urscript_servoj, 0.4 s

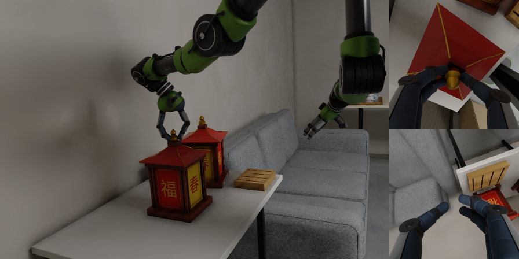R joints 80 -28 111 23 -40 -152, 248 -486 978, 65 -2 -76, 20 97 15, 16, tips 0 -17 145, 12 16 147, -12 16 147. L joints -20 48 36 30 -112 50, 619 -35 1064, 0 0 -100, -90 -43 0, 19, tips 0 19 145, 12 -18 146, -12 -17 147. Torso joints 841. Base. Camera 36 901 1299, 46 -86 -19, -89 -46 -8
servoj([1.3922, -0.4819, 1.9432, 0.3992, -0.7064, -2.6568]) # right
rq_move(223) # right
set_thumb([0.000, -0.017, 0.145]) # right
set_index([0.012, 0.016, 0.147]) # right
set_middle([-0.012, 0.016, 0.147]) # right
servoj([-0.3578, 0.8414, 0.6261, 0.5192, -1.9472, 0.8710]) # left
rq_move(216) # left
set_thumb([0.000, 0.019, 0.145]) # left
set_index([0.012, -0.018, 0.146]) # left
set_middle([-0.012, -0.017, 0.147]) # left
set_torso([0.841])
set_base([0.000, 0.000, 0.0000])

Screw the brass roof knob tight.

servoj([-0.3252, 0.6394, 0.9957, 0.6986, -1.6817, 1.5409]) # left
rq_move(204) # left
set_thumb([0.000, 0.021, 0.145]) # left
set_index([0.012, -0.021, 0.146]) # left
set_middle([-0.012, -0.020, 0.147]) # left
